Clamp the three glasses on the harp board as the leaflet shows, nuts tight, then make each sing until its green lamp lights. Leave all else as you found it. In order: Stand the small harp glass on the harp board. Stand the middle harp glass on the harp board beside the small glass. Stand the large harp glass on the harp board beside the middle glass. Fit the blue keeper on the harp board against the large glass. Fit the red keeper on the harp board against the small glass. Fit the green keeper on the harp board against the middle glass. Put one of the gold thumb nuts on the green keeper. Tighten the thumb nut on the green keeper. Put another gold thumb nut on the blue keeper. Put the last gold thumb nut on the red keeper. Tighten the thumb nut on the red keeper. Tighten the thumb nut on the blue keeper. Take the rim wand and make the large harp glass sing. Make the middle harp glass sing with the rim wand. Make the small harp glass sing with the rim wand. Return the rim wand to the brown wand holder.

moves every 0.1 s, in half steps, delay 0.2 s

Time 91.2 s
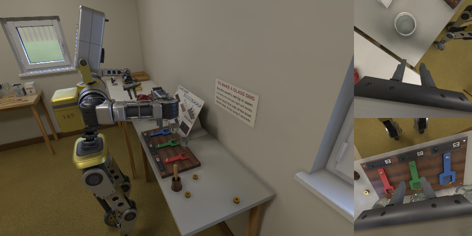C527 R466642500497600499463500593041e486580431 L402642626518597482430500428035e337575591

hold
B496500500
B485500500
R498500501 B470500501
B455500501
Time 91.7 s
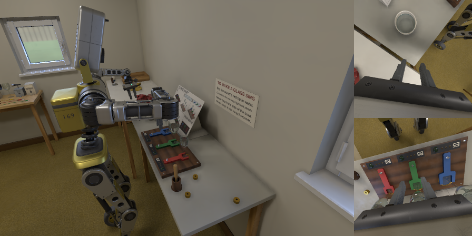C527 R466642500497600499463500593041e486581431 L402642626517597483430499428035e337575591

B446500501
B444500500
B448500501
B457500501
